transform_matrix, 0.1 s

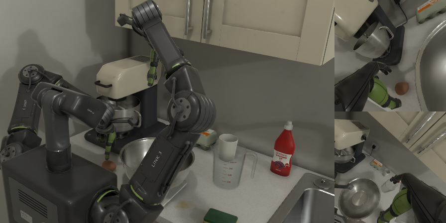R 352 -84 438, 0 0 -100, 100 0 0, 96, tips 15 -12 123, 24 105 124, 6 106 125, -10 40 66, -21 39 60. L 382 174 88, -2 4 -100, -81 -59 -1, 80, tips 15 1 124, 24 -94 125, 6 -95 125, -10 -40 66, -22 -39 60. Camera -512 -713 776, 76 53 -38, 59 -81 5
right matrix: 0.001 1.000 -0.003 0.352 1.000 -0.001 0.001 -0.084 0.001 -0.003 -1.000 0.438; gripper: 0.096; thumb: 0.015 -0.012 0.123; index: 0.024 0.105 0.124; middle: 0.006 0.106 0.125; ring: -0.010 0.040 0.066; little: -0.021 0.039 0.060
left matrix: 0.590 -0.807 -0.025 0.382 -0.806 -0.590 0.044 0.174 -0.050 -0.006 -0.999 0.088; gripper: 0.080; thumb: 0.015 0.001 0.124; index: 0.024 -0.094 0.125; middle: 0.006 -0.095 0.125; ring: -0.010 -0.040 0.066; little: -0.022 -0.039 0.060

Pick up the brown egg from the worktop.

right matrix: 0.000 1.000 -0.002 0.352 1.000 0.000 0.001 -0.084 0.001 -0.002 -1.000 0.438; middle: 0.005 0.106 0.125; little: -0.021 0.039 0.061
left matrix: 0.591 -0.806 -0.025 0.381 -0.805 -0.591 0.044 0.174 -0.050 -0.006 -0.999 0.084; little: -0.021 -0.039 0.059
